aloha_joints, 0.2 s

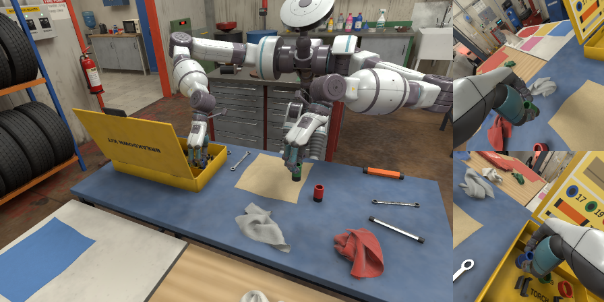R joints -34 127 51 109 63 -46 66, 781 -260 64, -1 1 -100, 100 6 -1, 18, tips 21 36 153, 30 76 154, 6 73 154. L joints 116 46 -76 100 67 -71 38, 829 145 176, 0 0 -100, -95 31 0, 20, tips 22 -37 153, 30 -76 155, 6 -79 154. Torso joints 386. Base. Camera 1564 294 668, -76 -41 -51, -44 89 -7
[2.027, 0.800, -1.329, 1.748, 1.163, -1.233, 0.655, 0.17, 0.022, -0.037, 0.153, 0.030, -0.076, 0.155, 0.006, -0.079, 0.154, -0.591, 2.218, 0.882, 1.901, 1.098, -0.803, 1.153, 0.15, 0.021, 0.036, 0.153, 0.030, 0.076, 0.154, 0.006, 0.073, 0.154, 0.386, 0.000, 0.000, 0.000]

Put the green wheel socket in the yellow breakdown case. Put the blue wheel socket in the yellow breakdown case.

[2.027, 0.801, -1.329, 1.749, 1.163, -1.233, 0.655, 0.05, 0.023, -0.050, 0.150, 0.030, -0.068, 0.152, 0.006, -0.073, 0.152, -0.591, 2.218, 0.882, 1.900, 1.099, -0.803, 1.152, 0.04, 0.021, 0.036, 0.152, 0.030, 0.075, 0.154, 0.006, 0.072, 0.154, 0.386, 0.000, 0.000, 0.000]
